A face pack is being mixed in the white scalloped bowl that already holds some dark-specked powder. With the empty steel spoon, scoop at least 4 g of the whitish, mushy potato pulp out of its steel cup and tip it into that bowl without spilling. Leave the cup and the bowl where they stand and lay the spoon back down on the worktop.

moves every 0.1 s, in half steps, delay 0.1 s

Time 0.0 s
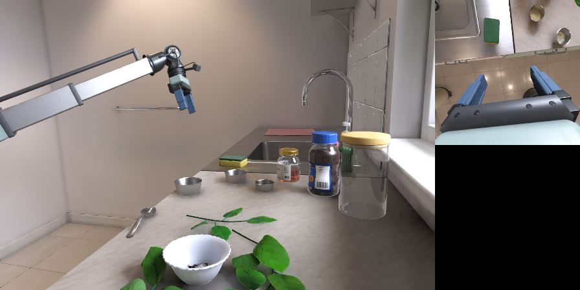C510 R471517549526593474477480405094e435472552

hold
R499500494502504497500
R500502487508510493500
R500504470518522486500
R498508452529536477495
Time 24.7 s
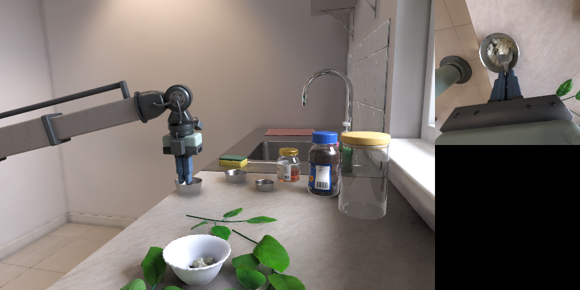C510 R476559454502600508596500474008e450507451

R496502512510506497500
R497496508514504495500
R498494499520500493500
R498492493530500490500
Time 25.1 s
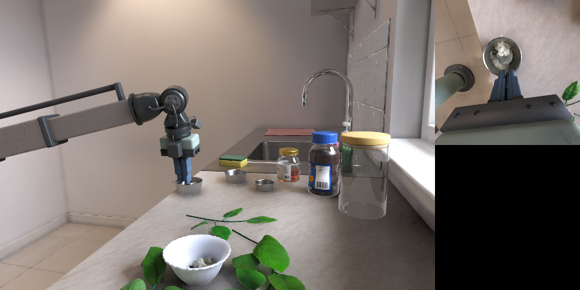C510 R475559456505598517595500470008e448508448

R498492493537498490500
R499490492543494489500
R500490493545492486500
R499484494544490488500
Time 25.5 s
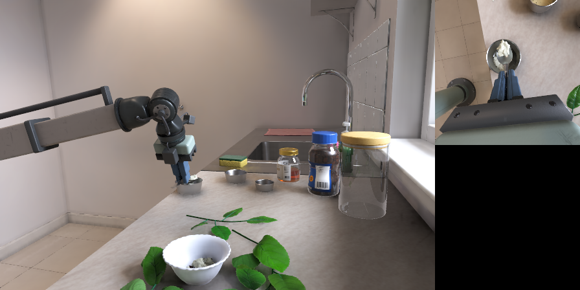C510 R475558454512589543596500473008e444510435

R500476490537490490500
R502474464521496495500
R504478434508502499500
R505484409502508501500
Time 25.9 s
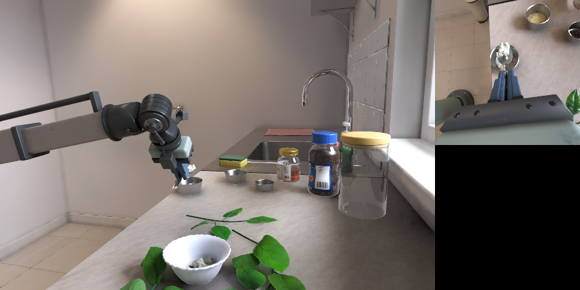C510 R475554451514578561597500477008e442513420

R506488400500510500500
R507492393498510499500
R508494389498510499500
R507496383500510500500
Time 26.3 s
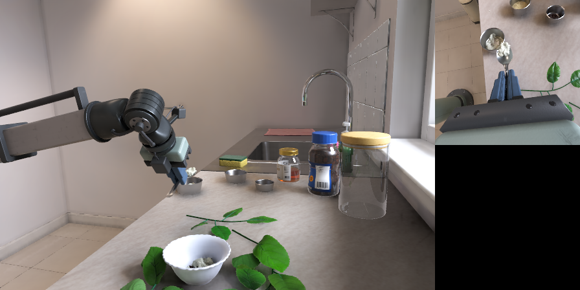C510 R476551428519577561596500471008e441511403

R506496380500510500500
R506498378499512502500
R506498378499512502500
R508498374497512500500
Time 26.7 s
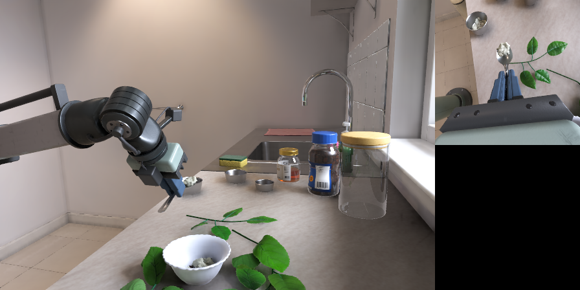C510 R477550403523577559593500463008e441510382

R509500380496512502500
R509500377493512502500
R509500380492510504500
R508500382489510504500
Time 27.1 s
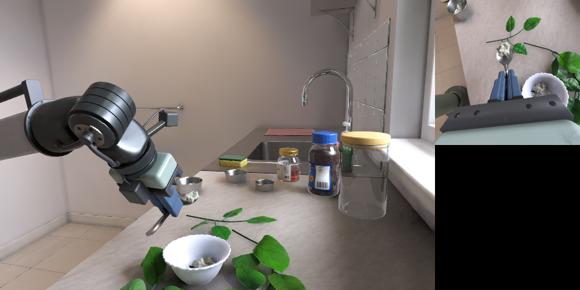C510 R478550378527579555590500456008e441509360

R508500389489510504500
R505502402489510504500
R507502410491510506500
R505502432492508504500
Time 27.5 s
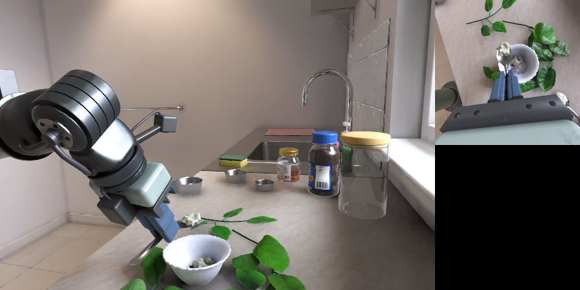C510 R480550355528584547586500449008e443506343

R503502455495504504500
R502502474496502502500
R502502484
hold
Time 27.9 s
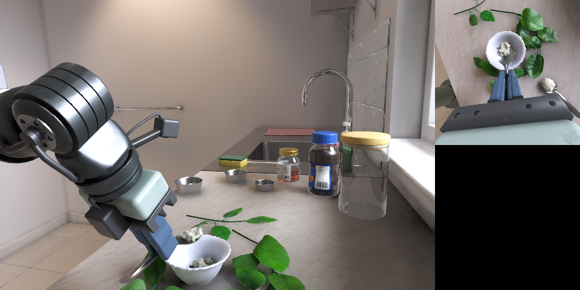C510 R480550346527586543585500447008e444505335

hold
hold
hold
hold
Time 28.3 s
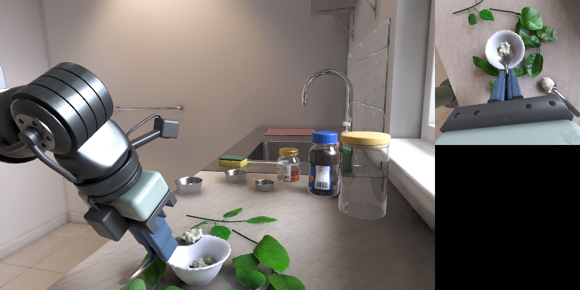C510 R480550346527586543585500447008e444505335

hold
hold
hold
hold
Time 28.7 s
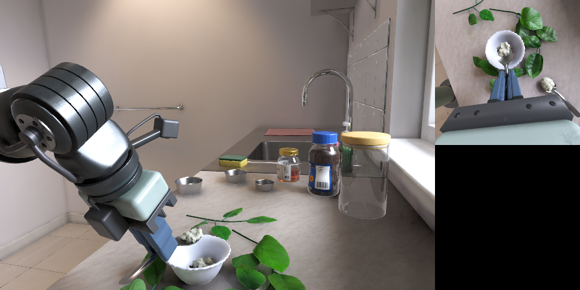C510 R480550346527586543585500447008e444505335

R500498500494500505500
R502496501486500509500
R504492505473500517500
R505490506463500523500
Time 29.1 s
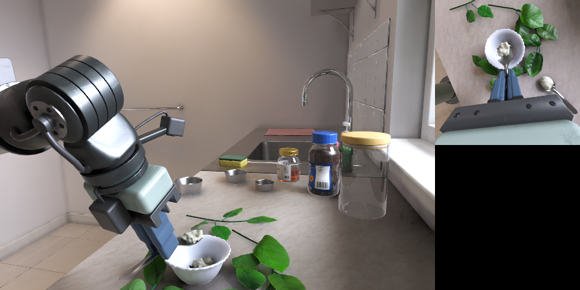C510 R481550346523590537585500447008e446504337

R509486512457500528500
R509486512454500528500
R511486516454500528500
R511484518453500530500
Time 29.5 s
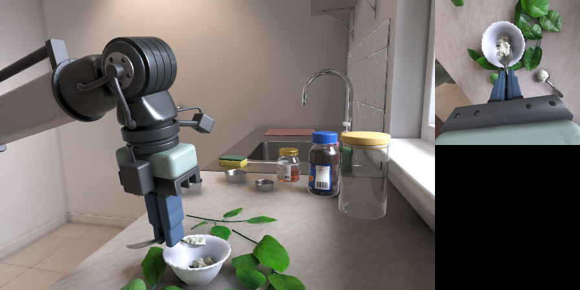C510 R482547348504600507585500447008e456496352

R511484518454500528500
R512484521454500528500
R513486522454500528500
R515488523454500528500
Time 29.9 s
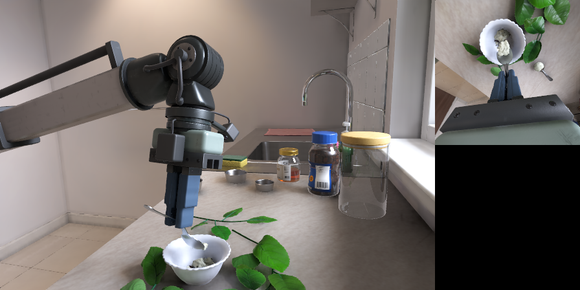C510 R485544353484596475585500447008e470494373

R517492525453498530500
R515494523453500530500
R515496523454500528500
R515496523458500526500
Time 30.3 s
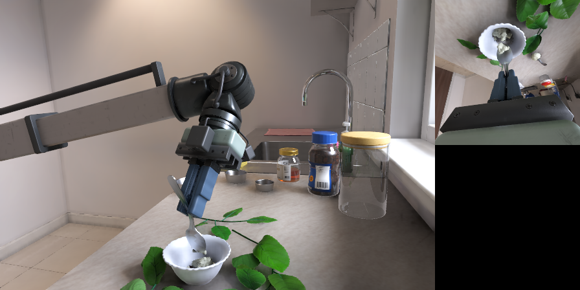C510 R488543357468580449585501447008e483501393

R511500518469500519500
R506498512479500512500
R502500507488500506500
hold
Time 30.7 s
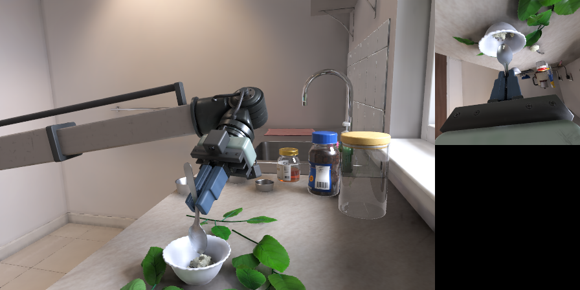C510 R490542361457559432585500447008e490511405

hold
hold
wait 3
R500500497
hold
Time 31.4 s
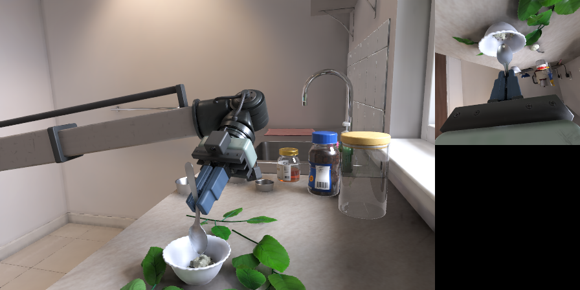C510 R490542361457559432585500447008e491512406

R500500497
hold
hold
R498494496508500496500
R494488491517500490500
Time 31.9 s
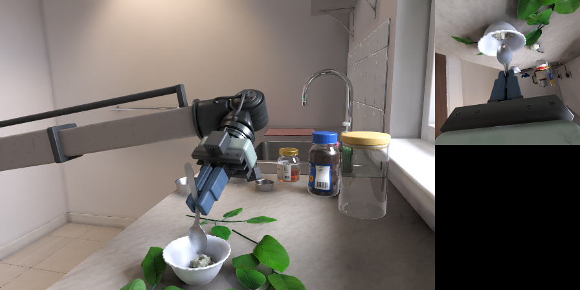C510 R490542361457559432585500447008e491512405

R485478484529500484500
R480474480539500477500
R476476482543500472500
R474484488546498472500
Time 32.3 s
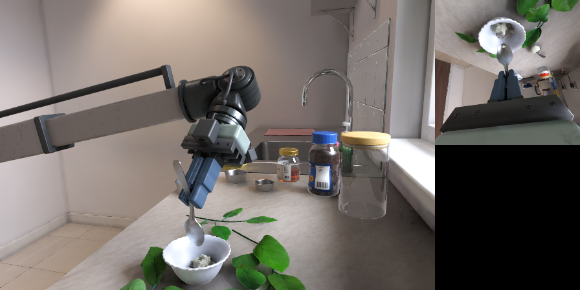C510 R488538358464575444585501447008e485500396

R469492512545494473500
R462498534543490475500
R456504560541484478500
R457506575537482480500
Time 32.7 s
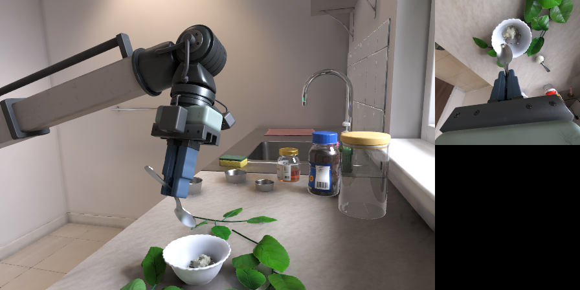C510 R481536360482594470587501450008e468488385

R459508586533480485500
R461510590532480487500
R462516591533480489500
R465518588533480489500
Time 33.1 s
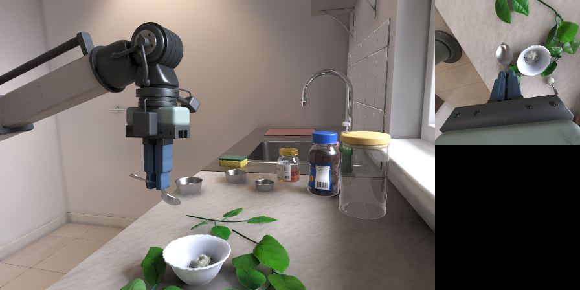C510 R473538377497600493593500463008e452487389

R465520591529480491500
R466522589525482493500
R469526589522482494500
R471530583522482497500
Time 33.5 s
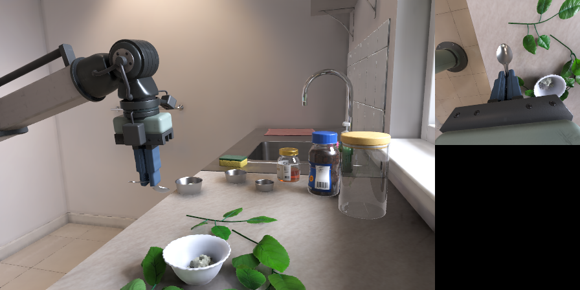C510 R465542396503599513597500476008e441492395

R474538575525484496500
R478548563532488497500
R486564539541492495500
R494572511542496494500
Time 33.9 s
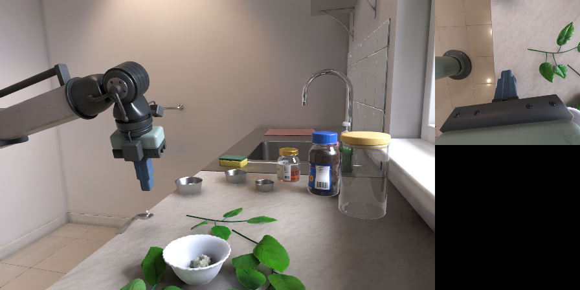C510 R460550411504595532599500488000e435501401

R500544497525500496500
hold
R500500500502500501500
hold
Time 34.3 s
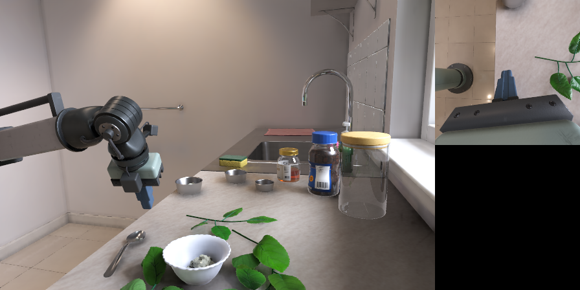C510 R459559413505587549599500489000e433514393

hold
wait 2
R498498489500500500540
R497494470503500500540
R494488444503500500540
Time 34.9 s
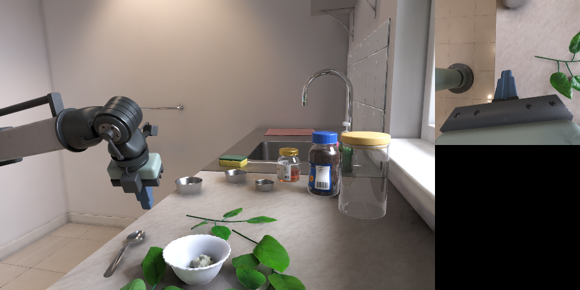C510 R459559412505587550599500489000e433514392

R493484422506500499540
R490482403506502499540
R487480393507502500533
R488480402507500500500
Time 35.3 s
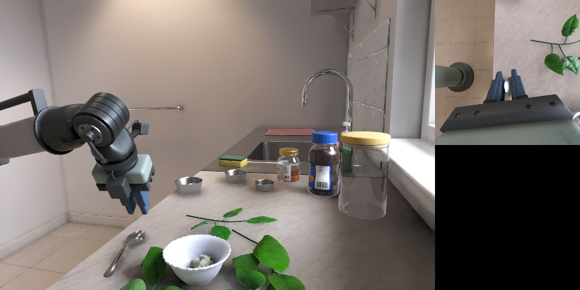C510 R457556397506585553599500489023e432512377

R490484413506500499500
R493488435504500498500
R495492459
R497496478
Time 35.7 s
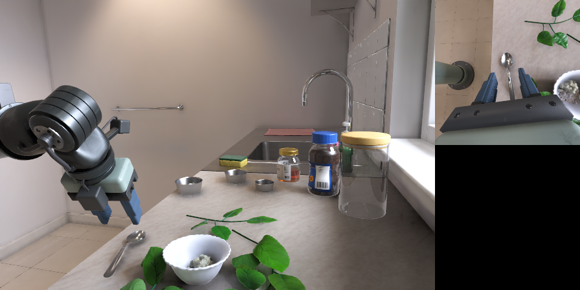C510 R455552379507582556599500489047e430510359

R498498489
R499500494
hold
hold
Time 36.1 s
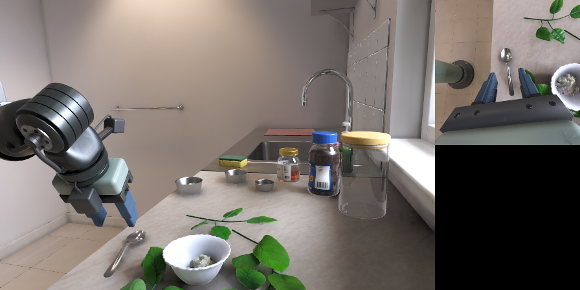C510 R455552376507582557599500489047e430509356

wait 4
R502500501
hold
hold
hold
R501508506502500501508
R502518511502502501492
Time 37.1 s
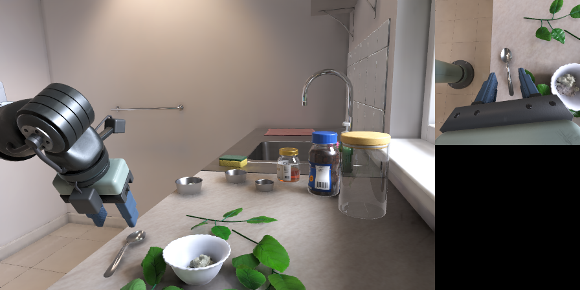C510 R455552376507582557599500489047e430509356

R501536518
R501548523500502500485
R502554521500502500500
R500548513500502500480
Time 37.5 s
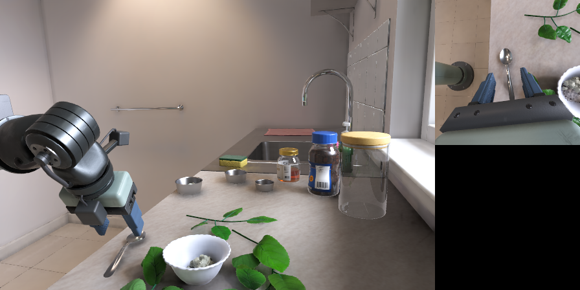C510 R455559379507582557599501488052e430515359

R500540507
R499526504
R502512501
hold
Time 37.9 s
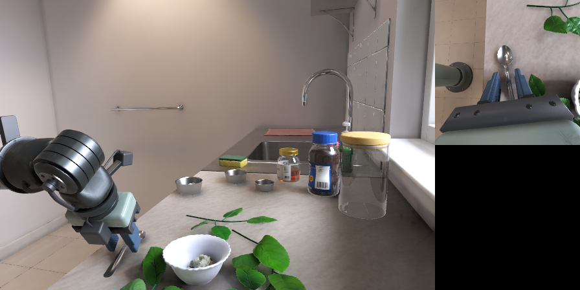C510 R455567381507582557599501487032e429523361

R500500500
hold
hold
hold
R500500500500500500468
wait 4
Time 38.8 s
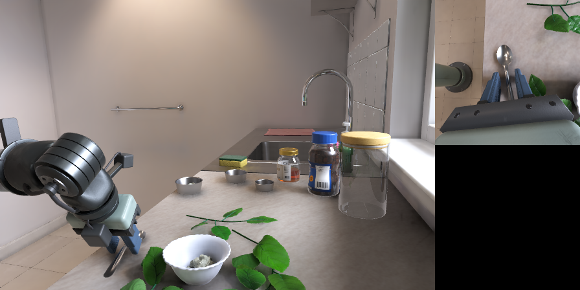C510 R455567381507582557599501487032e429523361

hold
hold
hold
hold
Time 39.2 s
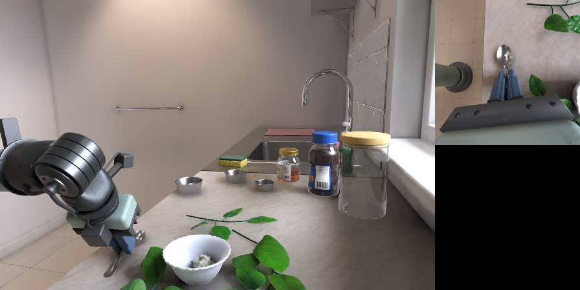C510 R455567381507582557599501487008e429523361

hold
R500494500
R500484503501500498500
R502470514
R505462534
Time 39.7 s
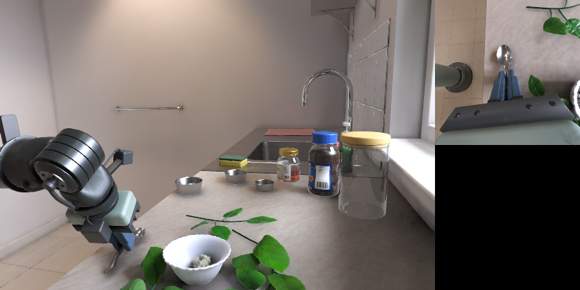C510 R455565382508582557599500487008e429522361

R507468555
R508484573
R509500579500498500500
R509504579
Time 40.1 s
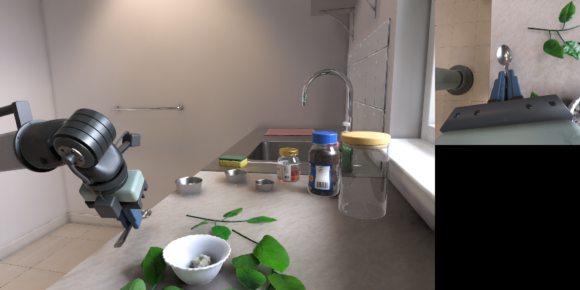C510 R457560392508582557599500487008e430517370

R509506572
R509506566
R508514553
R504522538500498500500
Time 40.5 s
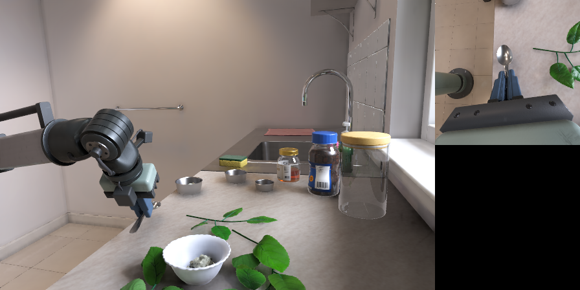C510 R459561409507582557599500488008e432518384

R502528524
R500522510
R500516503
hold
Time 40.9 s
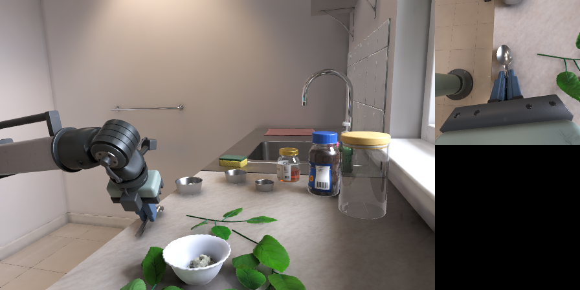C510 R459566413507582557599500489008e432522389

hold
R500500500
hold
R500500500500500500520
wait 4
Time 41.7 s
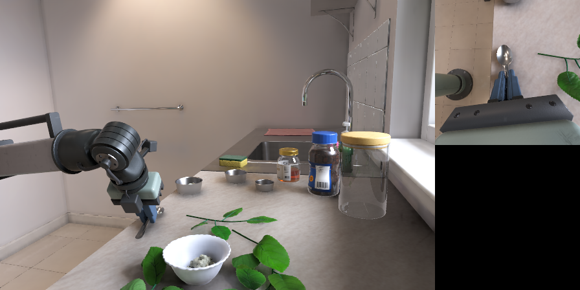C510 R459567413507582557599500488008e432523389

hold
hold
hold
R500494500500500497540
